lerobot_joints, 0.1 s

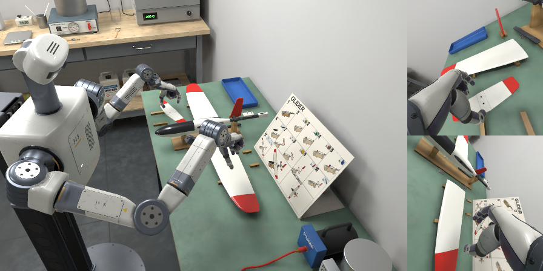R joints 70 3 -59 77 58 -72 -26, 616 123 162, 34 -6 -94, 15 99 -1, 64, tips 15 7 125, 23 86 125, 6 86 125, -10 40 66, -21 39 60. L joints -18 30 65 112 45 -89 1, 291 632 54, 8 -11 -99, -79 -61 0, 45, tips 15 -6 121, 15 -88 122, 6 -44 74, -10 -40 67, -21 -39 59. Torso joints 704. Base. Camera 600 -806 1000, -8 78 -62, 100 9 -1
{"right_j1.pos": 70.0, "right_j2.pos": 3.2, "right_j3.pos": -58.7, "right_j4.pos": 76.8, "right_j5.pos": 57.8, "right_j6.pos": -71.7, "right_j7.pos": -26.3, "right_grip.pos": 66, "right_thumb_x.pos": 15.1, "right_thumb_y.pos": 7.3, "right_thumb_z.pos": 124.5, "right_index_x.pos": 23.5, "right_index_y.pos": 86.1, "right_index_z.pos": 125.4, "right_middle_x.pos": 6.1, "right_middle_y.pos": 85.8, "right_middle_z.pos": 125.0, "right_ring_x.pos": -9.7, "right_ring_y.pos": 40.0, "right_ring_z.pos": 65.7, "right_little_x.pos": -21.4, "right_little_y.pos": 39.0, "right_little_z.pos": 59.8, "left_j1.pos": -17.8, "left_j2.pos": 30.2, "left_j3.pos": 64.9, "left_j4.pos": 111.5, "left_j5.pos": 45.1, "left_j6.pos": -89.0, "left_j7.pos": 1.2, "left_grip.pos": 47, "left_thumb_x.pos": 14.9, "left_thumb_y.pos": -5.5, "left_thumb_z.pos": 121.2, "left_index_x.pos": 15.3, "left_index_y.pos": -87.6, "left_index_z.pos": 122.1, "left_middle_x.pos": 6.1, "left_middle_y.pos": -44.0, "left_middle_z.pos": 74.2, "left_ring_x.pos": -9.9, "left_ring_y.pos": -40.4, "left_ring_z.pos": 66.5, "left_little_x.pos": -20.9, "left_little_y.pos": -39.1, "left_little_z.pos": 59.2, "t1.pos": 704.5, "forward.pos": 0.0, "left.pos": 0.0, "turn_left.pos": 0.0}

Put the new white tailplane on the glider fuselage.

{"right_j1.pos": 69.8, "right_j2.pos": 3.3, "right_j3.pos": -58.8, "right_j4.pos": 76.9, "right_j5.pos": 57.7, "right_j6.pos": -71.6, "right_j7.pos": -26.3, "right_grip.pos": 66, "right_thumb_x.pos": 15.2, "right_thumb_y.pos": 7.1, "right_thumb_z.pos": 124.5, "right_index_x.pos": 23.4, "right_index_y.pos": 86.0, "right_index_z.pos": 125.3, "right_middle_x.pos": 6.1, "right_middle_y.pos": 85.8, "right_middle_z.pos": 125.0, "right_ring_x.pos": -9.8, "right_ring_y.pos": 39.6, "right_ring_z.pos": 65.5, "right_little_x.pos": -21.0, "right_little_y.pos": 39.0, "right_little_z.pos": 59.0, "left_j1.pos": -17.9, "left_j2.pos": 29.8, "left_j3.pos": 64.8, "left_j4.pos": 111.5, "left_j5.pos": 45.0, "left_j6.pos": -88.6, "left_j7.pos": 1.0, "left_grip.pos": 48, "left_thumb_x.pos": 15.0, "left_thumb_y.pos": -5.4, "left_thumb_z.pos": 121.1, "left_index_x.pos": 15.3, "left_index_y.pos": -87.7, "left_index_z.pos": 122.1, "left_middle_x.pos": 6.3, "left_middle_y.pos": -43.4, "left_middle_z.pos": 74.2, "left_ring_x.pos": -10.7, "left_ring_y.pos": -40.3, "left_ring_z.pos": 66.2, "left_little_x.pos": -21.4, "left_little_y.pos": -38.4, "left_little_z.pos": 59.6, "t1.pos": 704.4, "forward.pos": 0.2, "left.pos": 0.1, "turn_left.pos": 0.0}
